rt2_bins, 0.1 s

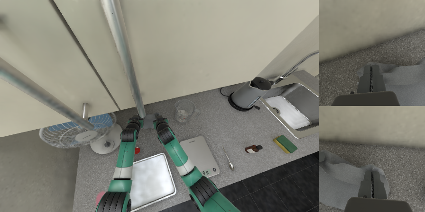R 577 -92 87, 76 -2 -65, -3 -100 0, 2. L 615 14 86, 73 -23 -64, -30 -95 1, 2. Base. Camera 266 -19 715, 51 -15 -85, -27 -96 0

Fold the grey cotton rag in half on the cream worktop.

0 124 129 122 129 128 126 255 124 129 123 128 129 126 255 128 128 128
